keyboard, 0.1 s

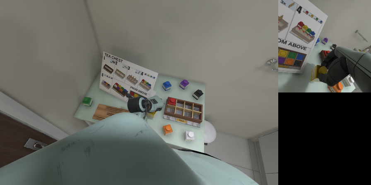R 86 767 376, 3 100 2, 81 -3 58, 25, tips 20 34 148, 30 78 150, 8 79 150, -13 51 67. Base. Head 62 57. Camera 893, 0 84 55, 100 0 0

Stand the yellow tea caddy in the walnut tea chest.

> d18 r6 w7 q1 x15
